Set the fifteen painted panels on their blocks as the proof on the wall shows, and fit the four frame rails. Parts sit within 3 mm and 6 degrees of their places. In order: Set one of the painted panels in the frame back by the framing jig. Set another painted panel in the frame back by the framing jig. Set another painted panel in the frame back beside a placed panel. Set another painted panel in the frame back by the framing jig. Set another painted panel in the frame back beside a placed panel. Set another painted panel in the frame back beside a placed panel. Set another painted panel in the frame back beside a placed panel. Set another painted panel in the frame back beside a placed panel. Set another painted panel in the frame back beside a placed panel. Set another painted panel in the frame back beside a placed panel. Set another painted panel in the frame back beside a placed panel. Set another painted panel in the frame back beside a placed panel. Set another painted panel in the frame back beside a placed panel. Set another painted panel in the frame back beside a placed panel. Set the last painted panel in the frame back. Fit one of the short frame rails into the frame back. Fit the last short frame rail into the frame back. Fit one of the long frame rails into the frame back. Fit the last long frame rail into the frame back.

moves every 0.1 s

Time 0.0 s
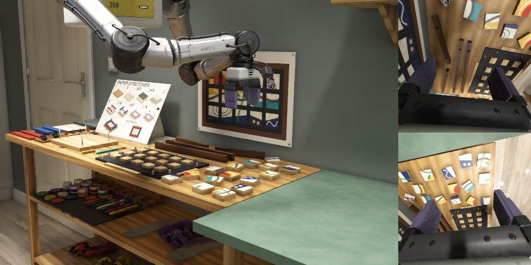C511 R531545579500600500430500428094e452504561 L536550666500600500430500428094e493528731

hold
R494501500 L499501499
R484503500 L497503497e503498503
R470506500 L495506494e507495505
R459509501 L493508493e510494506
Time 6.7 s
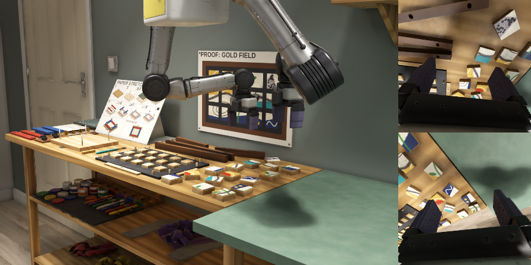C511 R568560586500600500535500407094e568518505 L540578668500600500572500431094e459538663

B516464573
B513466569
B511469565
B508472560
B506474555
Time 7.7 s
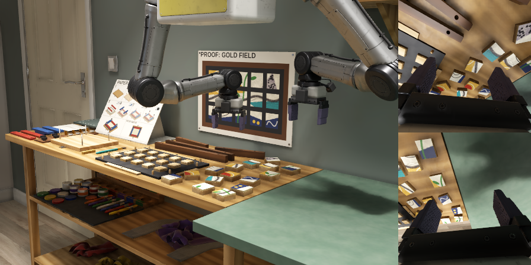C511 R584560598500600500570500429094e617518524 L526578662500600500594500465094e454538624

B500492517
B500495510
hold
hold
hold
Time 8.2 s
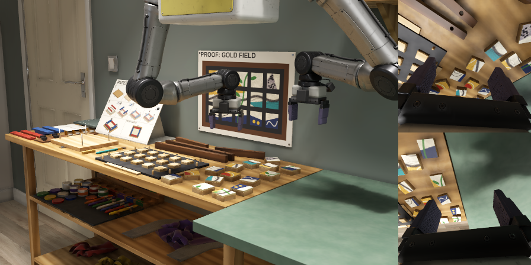C511 R585560599500600500572500431094e620518526 L524578661500600500595500468094e454538621

hold
R500500500
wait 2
L500501498500500500468
R501500499 L502503490500501500500
R502500497 L505507479500503500500
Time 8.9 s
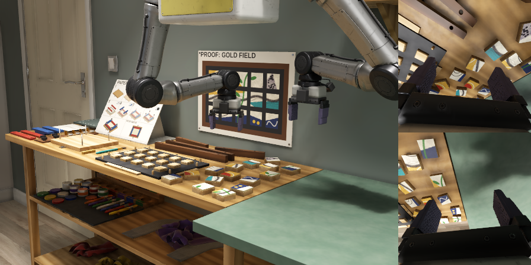C511 R585560599500600500572500431094e620518526 L525578659500600500595500468094e454538620

R504500495 L509512466500505500500
R505500495 L511516457500506500500
R506500495 L512517450500507500500
R506500494 L512518448500507500500
R506500494 L512518447500507499500
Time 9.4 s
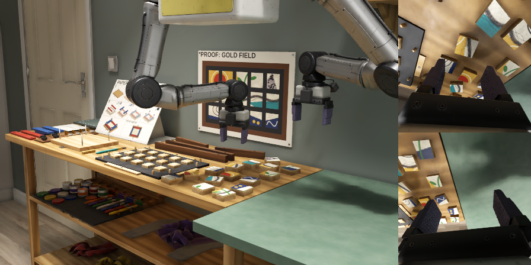C511 R588560596500600500572500431094e622516522 L531586636499600500590501457062e454538608

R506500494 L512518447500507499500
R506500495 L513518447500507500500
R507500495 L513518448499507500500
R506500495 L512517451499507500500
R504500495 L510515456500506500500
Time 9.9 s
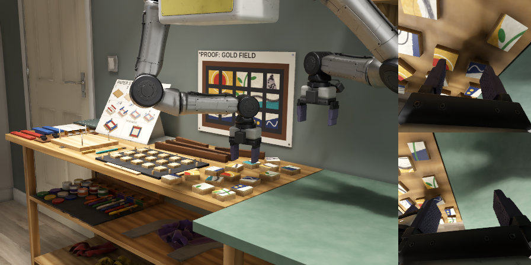C511 R591560594500600500572500431094e623514519 L538596608500600500584500446062e458536596

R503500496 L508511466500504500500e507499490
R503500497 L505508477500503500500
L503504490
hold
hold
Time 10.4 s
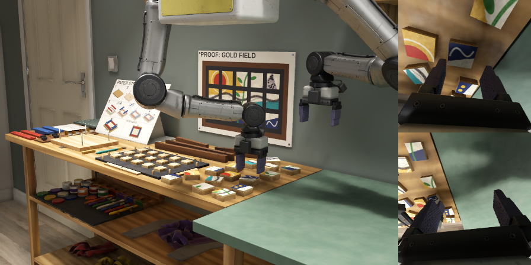C511 R592560592500600500572500431094e624513517 L540600597499600500581501442062e461536592

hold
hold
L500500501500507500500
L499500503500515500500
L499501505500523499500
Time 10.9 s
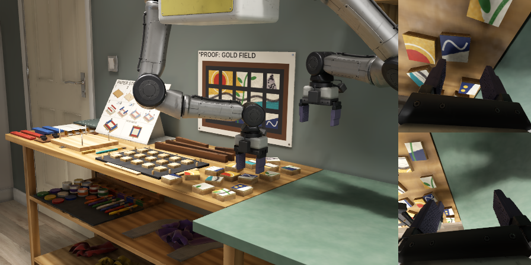C511 R592560592500600500572500431094e624513517 L540600598500600500575500434062e460537595

L500501506500530500500
L500501506500534500500
L500501506499536500500
L499502506499537500500
L499502507500537500500
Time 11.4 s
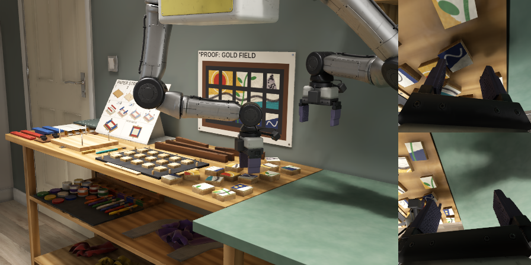C511 R592560592500600500572500431094e624513517 L540601601500600500521500402062e460539612

L499501507500536500500
L499501506500536500500
L500501506500534500500
L500502505500531500500
L500501504499523500500
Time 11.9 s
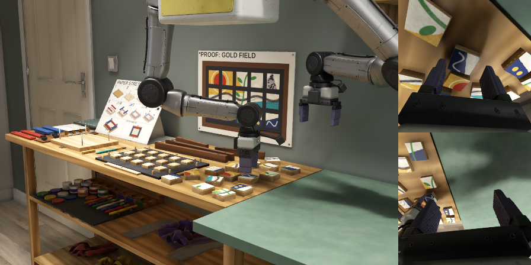C511 R592560592500600500572500431094e624513517 L540601604500600500458501409062e463539628

L499500503499515500500
L500500501500508500500
hold
hold
hold
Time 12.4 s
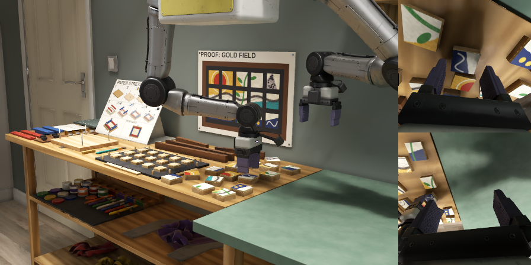C511 R592560592500600500572500431094e624513517 L540602605500600500445500417062e464539631

L500510501500500500500
L500520500
L501522500500501500500
L501517500500501500460
L500510500500500500460
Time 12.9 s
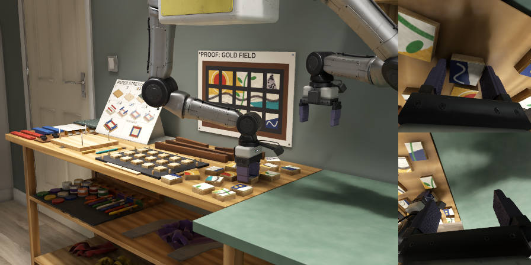C511 R592560592500600500572500431094e624513517 L540610605500600500444500417062e466539630

L499504500500500500460
L500501500500500500460
L500500500500500500460
L500500500500500500490
L500500500500500500490
L500500500500500500490
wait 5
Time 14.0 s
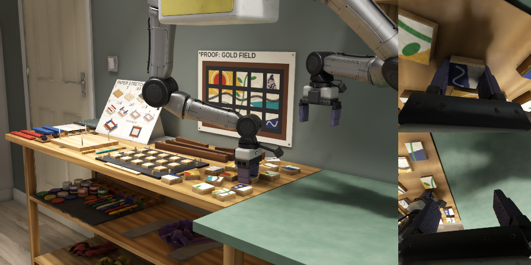C511 R592560592500600500572500431094e624513517 L540611605500600500444500417050e466539630

L500488500
L499476500500498500500
L494473502500492500500e488498504
L487477505500486500500
L479484508500477500500
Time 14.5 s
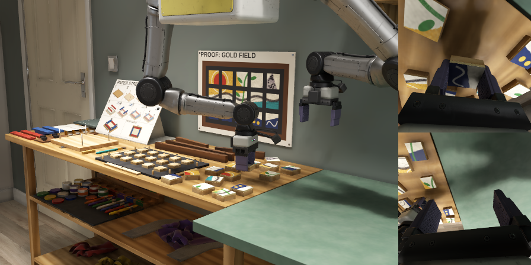C511 R592560592500600500572500431094e624513517 L536600607501600500457500410050e461538631

L473490509500469501500
L470496510500465501500
L469499511500463500500
L468500512501463500500
L467500511501463500500
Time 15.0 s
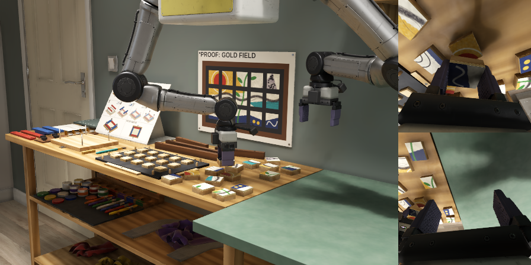C511 R592560592500600500572500431094e624513517 L520598612500600500523500403050e442534622

L468500511500463500500
L468500511500463500500
L468501512500463500500
L468501511500463500500
L468500511500463501500
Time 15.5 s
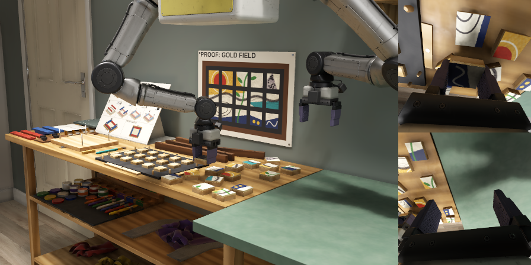C511 R592560592500600500572500431094e624513517 L502598618500600499580499440050e426526609

L469499511501463501500
L469500512501463500500
L468500511500462500500e486483473
L468500511500463500500
L469500512501463500500
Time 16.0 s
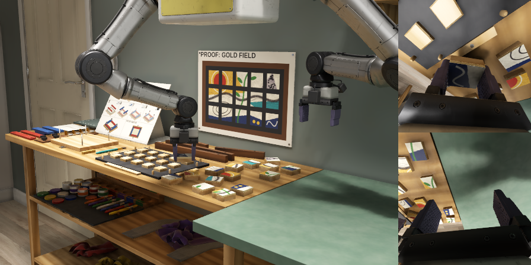C511 R592560592500600500572500431094e624513517 L485598624500600500600500507050e419517594

L468501511501463501500
L468502511500463501500
L470503511500465500500
L473503509500469500500
L480504507500477500500e505497487
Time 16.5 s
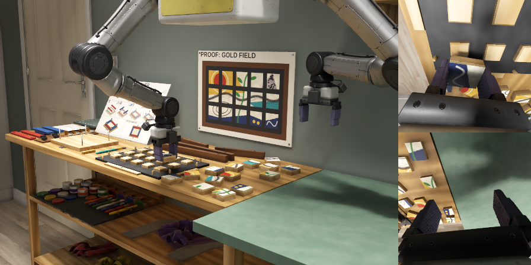C511 R592560592500600500572500431094e624513517 L469599630500600499576500565050e420512579

L487505505500484500500e504499493
L494503503501492500500e502500496
L498501500
hold
hold
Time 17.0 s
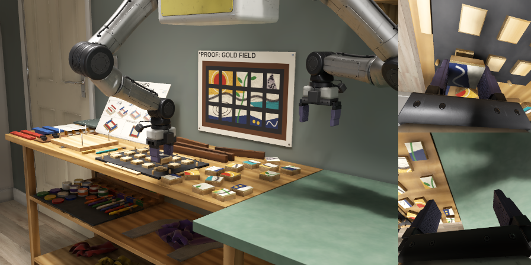C511 R592560592500600500572500431094e624513517 L466600631500600500569500573050e421512577

L498499500500501501500
L496500500500502501500
L496508500
L498516500
L501516500
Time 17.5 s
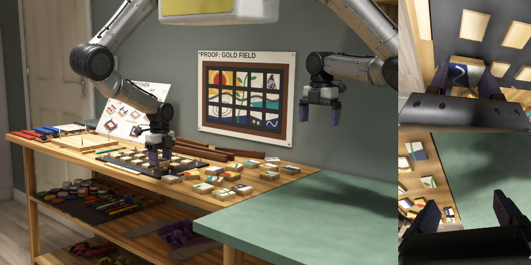C511 R592560592500600500572500431094e624513517 L465604631499600500570500571050e421513578

L501512500
L500510500
L500509500
L500505500
hold
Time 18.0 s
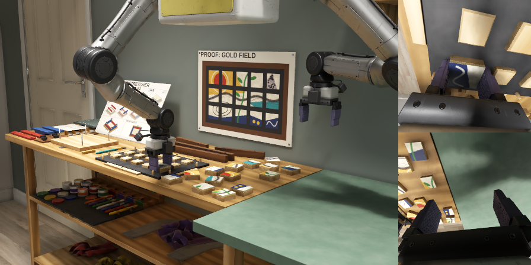C511 R592560592500600500572500431094e624513517 L465609631500600500570500571050e423515579

hold
L500500500500500500510
L500499500500500500506
hold
hold
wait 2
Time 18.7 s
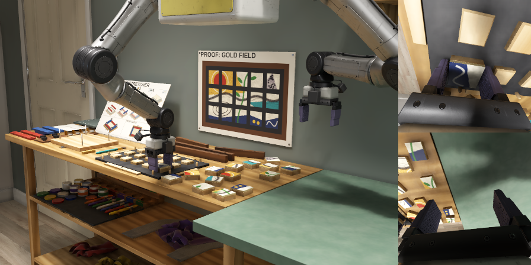C511 R592560592500600500572500431094e624513517 L465608631500600500570500571056e423515579

hold
hold
L500487500
L500476499500500500506
L503479491
L507489482500501500500
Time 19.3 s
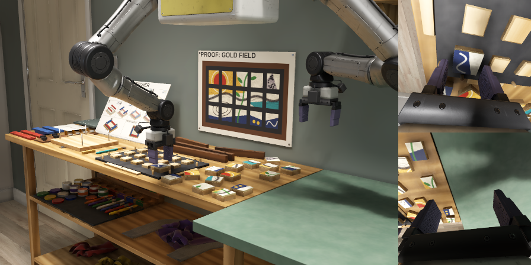C511 R592560592500600500572500431094e624513517 L466601628500600500570500571056e421512576

L513496470500503500500e504491482
L517498461500504500500e508490477
L518500455499504500500e512489473
L518502457499504500500e514490474
L514503468e511493481
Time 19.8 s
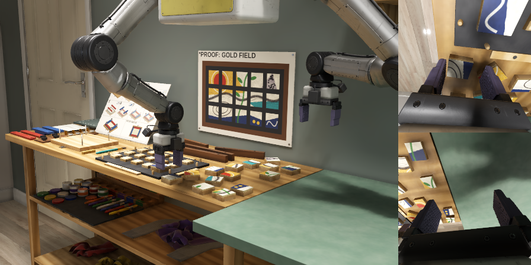C511 R592560592500600500572500431094e624513517 L475601608499600500575501566062e426506564

L509503480500502500500
L504502491
L501501497
hold
hold
L499511500
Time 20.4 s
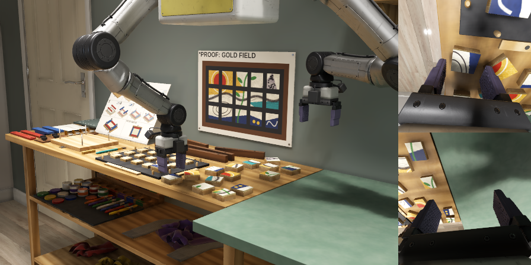C511 R592560592500600500572500431094e624513517 L477601604499600500576501565062e428505561

L499521500500501499500
L500522500
L500517500500500500460
L500511500500500500460
L500505500500500500460
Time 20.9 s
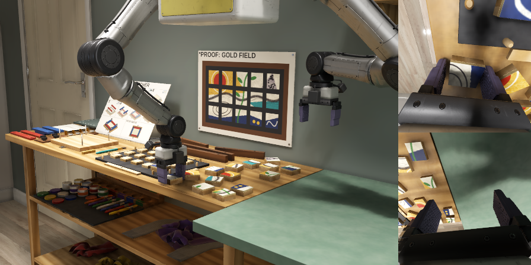C511 R592560592500600500572500431094e624513517 L476610604500600500576500565062e431510564

hold
L500500500500500500460
L500500500500500500490
L500500500500500500490
L500500500500500500490
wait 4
L500487500
